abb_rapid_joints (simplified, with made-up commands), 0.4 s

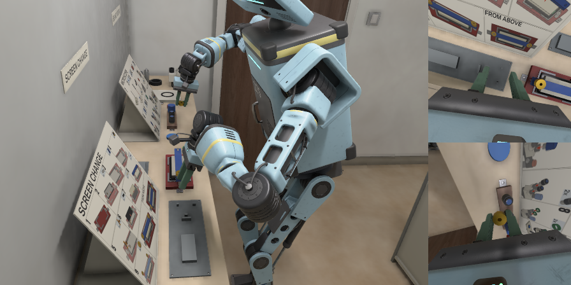R joints 44 87 -47 128 -119 71 -48, 355 -437 893, 20 -13 -97, 98 7 19, 28. L joints 60 43 -66 133 -146 103 77, 383 183 881, 37 8 -93, 7 -100 -6, 44. Torso joints 469. Base. Camera 437 1093 1518, -14 -87 -48, -99 13 6
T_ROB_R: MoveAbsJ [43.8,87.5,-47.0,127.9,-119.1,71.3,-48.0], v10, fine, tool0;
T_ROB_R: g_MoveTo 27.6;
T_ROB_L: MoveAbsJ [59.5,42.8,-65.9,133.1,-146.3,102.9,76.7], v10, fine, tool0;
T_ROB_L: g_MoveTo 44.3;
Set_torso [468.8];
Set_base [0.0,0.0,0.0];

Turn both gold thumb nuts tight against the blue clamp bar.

T_ROB_R: MoveAbsJ [45.2,81.3,-47.6,133.3,-127.1,76.8,-56.6], v150, fine, tool0;
T_ROB_R: g_MoveTo 22.7;
T_ROB_L: MoveAbsJ [64.4,36.0,-69.3,127.2,-139.9,106.5,95.8], v80, fine, tool0;
Set_base [0.0,-0.1,0.0];
